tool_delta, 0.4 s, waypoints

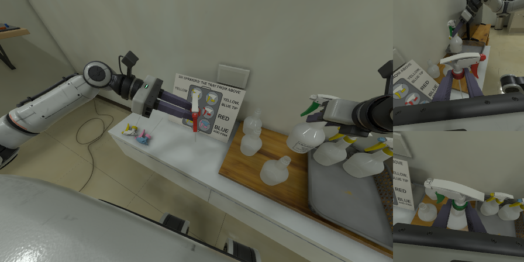R 403 298 314, 26 71 65, 93 0 -37, 37. L -8 269 318, 90 43 -4, -4 -1 -100, 32. Base. Camera 994, 0 74 67, 100 0 0

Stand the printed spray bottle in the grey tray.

R479605533498500501494 L500500500500500500490 B500500500
